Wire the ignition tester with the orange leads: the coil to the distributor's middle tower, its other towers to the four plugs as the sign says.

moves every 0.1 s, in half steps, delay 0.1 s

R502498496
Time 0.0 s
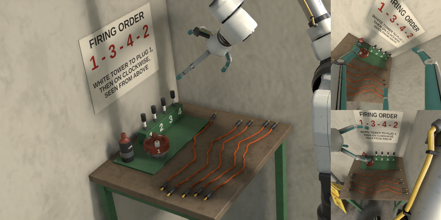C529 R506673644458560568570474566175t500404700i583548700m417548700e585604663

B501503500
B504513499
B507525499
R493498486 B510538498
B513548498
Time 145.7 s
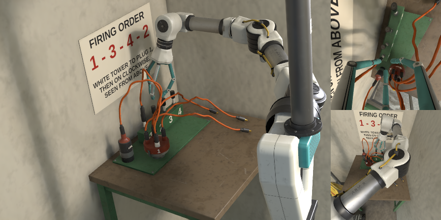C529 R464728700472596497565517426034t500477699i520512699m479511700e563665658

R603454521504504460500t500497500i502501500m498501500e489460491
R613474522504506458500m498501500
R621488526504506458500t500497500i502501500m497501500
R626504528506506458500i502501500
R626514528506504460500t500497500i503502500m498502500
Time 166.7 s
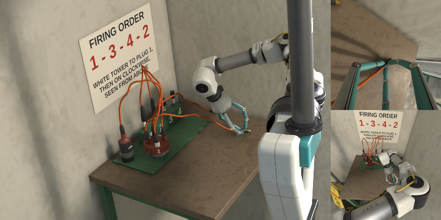C529 R543775692546587516570475433012t500489699i513507699m489505700e590678659

hold
R500494498t500509497i486493495m514493495
R500488498500500504500m515493494
R500476498500500508500
R498462498501502512500m515492494
R494440498501504520500
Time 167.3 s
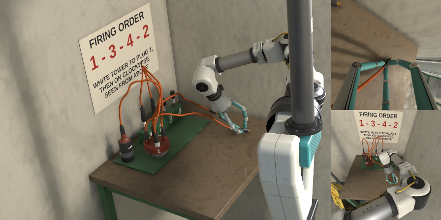C529 R543774693545588516570477433011t500489699i511507699m490506699e591678658

R488422499499506526500
R478406499500508534500
R472396501500510538500
R466392506498510542500
R460390510496510544500
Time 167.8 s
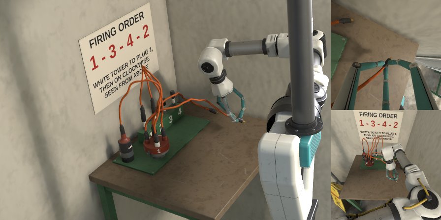C529 R538759693527595515571491430011t500489699i511507699m490506699e603678655

R453394518496512544500
R443400527494512544500
R432408538494512544500
R422416546494512544500m514491494
R415428552494510544500
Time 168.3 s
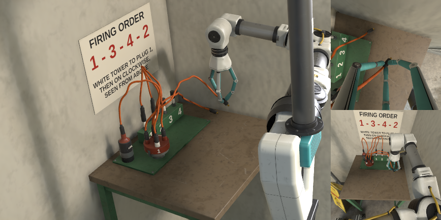C529 R525739698497599510564510424011t500489699i511507699m490506699e608678653

R409440557492510542500t500509497i486493495m515490494
R403454557492510538500i487494495m514491494
R397466557494510536500i486493495m515490494
R391482556494508532500i487494495m514491494
R387492554494508530500t500510496i485493494m516490493
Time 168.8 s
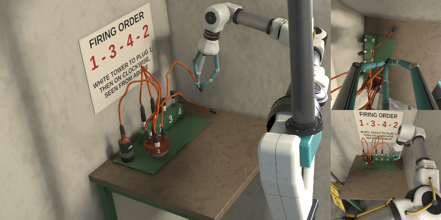C529 R504727710469595506554522419011t500489699i511506699m490505699e600675656

R385502554493506528500t500512496i483492493m518488492
R387506552495506526500t500513495i481491492m520487491
R396512545497506522500
R410516539497506518500e414496506
R429522530499504514500m519487491e428498502
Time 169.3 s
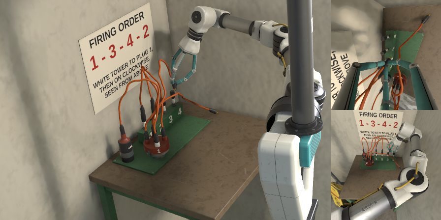C529 R479727721452587503545528415010t500490698i511506699m490506699e582674660

R449524523499504510500t500507497i487494495m513490494
R469526514500502506500t500507498
R484524505m514489494
R494518498i487495495
R500512496
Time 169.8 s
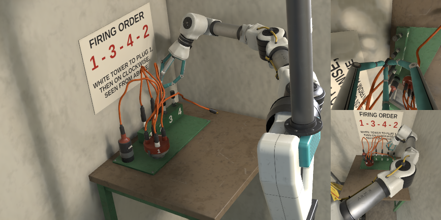C529 R468732727446584502542529414010t500489698i511506699m490506699e571674660

R502504494500500502500
hold
hold
hold
hold
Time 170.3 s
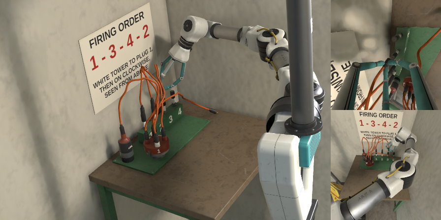C529 R468735727445584503541530414010t500489698i511506699m490505699e571675660

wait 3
R502496494
hold
hold
R504498496496500500500t500509497i488496496m514489494
R504498496492500500500
R504500496488500501500
R504500496488500499500
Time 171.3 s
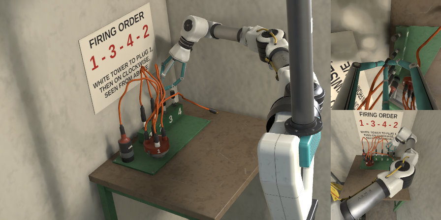C529 R468735726445584500541527413010t500489698i511506699m490505700e571675660

R504500496
hold
R502498494498500500500
R502496496
hold
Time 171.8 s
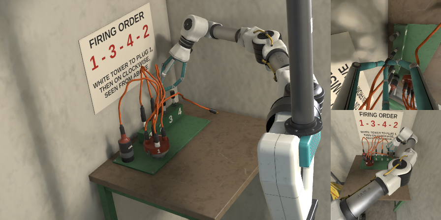C529 R468735726446584496542523412010t500489698i511506699m490505700e567676660

hold
Ri489496496m514488493
R502498494
R502500494
R504502494
R504504496
R502506496
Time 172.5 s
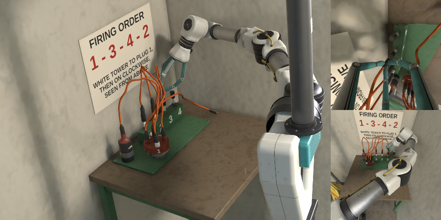C529 R468736726445584496541523412010t500489698i511506699m490505700e567677660

R502508494
R502506494
R502504494
hold
R502502496t499509497m515488492
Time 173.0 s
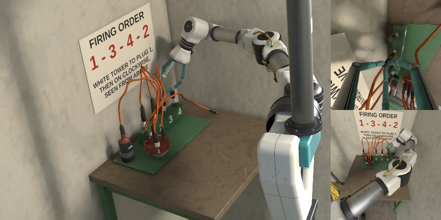C529 R468738726445584496541523412010t500489698i511506699m490505700e567677660

Rt499511497i487494496m517487492
Rt499512496i485493495m519486491
Rt499514495i484492494m520485490
Rt499514495m519486490
R500502494t499514495i483492493m520485490
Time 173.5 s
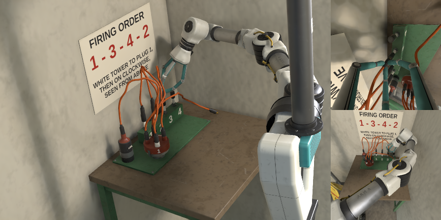C529 R468738726445584496541523412010t500489698i511506699m490504699e567678660

R502504494t499514495
R502508494t499514495
R504516496t499514495i483491493
R504522496t499514495
R504528496
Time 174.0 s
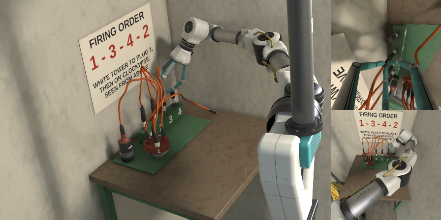C529 R469738726445583496541523412010t500489698i510506699m490504699e567678660

R504528496
R506534496
R506540496
R506546496t500516495i482490492m523491491
R506552496
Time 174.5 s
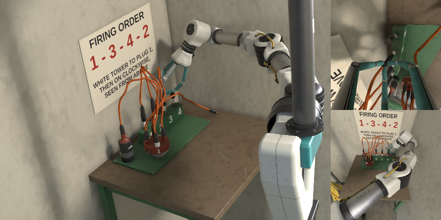C529 R469740726444583497541524412010t500487698i509505698m488501699e568679660

R506554498
R506552498
R506554498t500512497i490495496m517496494
Rt500507499i496498499m512499497
hold
